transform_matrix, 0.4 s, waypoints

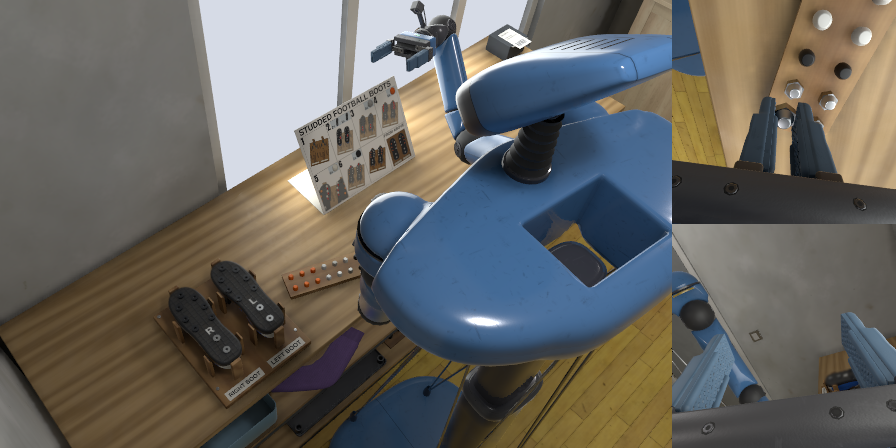R 565 -167 1445, -26 96 13, 93 29 -24, 94. L 418 -72 880, 1 0 -100, 100 -7 1, 17. Base. Camera -356 683 2388, 49 -38 -79, -57 -82 4
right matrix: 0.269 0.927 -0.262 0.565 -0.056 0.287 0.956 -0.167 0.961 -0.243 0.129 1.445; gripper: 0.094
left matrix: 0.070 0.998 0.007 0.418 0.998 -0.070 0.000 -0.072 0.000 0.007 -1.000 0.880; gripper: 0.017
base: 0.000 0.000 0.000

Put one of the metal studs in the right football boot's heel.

right matrix: 0.269 0.927 -0.262 0.565 -0.055 0.287 0.956 -0.167 0.961 -0.243 0.128 1.445
left matrix: -0.360 0.933 -0.003 0.410 0.933 0.360 0.009 0.006 0.009 0.000 -1.000 0.904; gripper: 0.000
base: 0.000 0.000 -0.001
